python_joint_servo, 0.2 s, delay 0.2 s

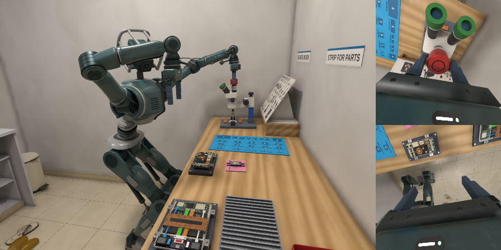R joints -2 126 28 106 -48 100 -150, 337 -343 332, 0 0 -100, 0 -100 0, 110. L joints 127 38 -116 47 -68 106 12, 551 396 324, 3 1 -100, -10 99 0, 58. Torso joints 263. Base. Camera 600 -1190 484, -23 93 -29, 97 23 -5
right.servo_j([-0.035, 2.194, 0.484, 1.854, -0.841, 1.741, -2.624])
right.gripper.move(0.110)
left.servo_j([2.211, 0.660, -2.031, 0.819, -1.189, 1.848, 0.201])
left.gripper.move(0.058)
torso.move(0.263)
base.move(0.000, 0.000, 0.000)

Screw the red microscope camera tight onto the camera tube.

right.servo_j([-0.035, 2.195, 0.484, 1.854, -0.840, 1.741, -2.624])
left.servo_j([2.252, 0.652, -2.131, 0.832, -1.116, 1.809, 1.064])
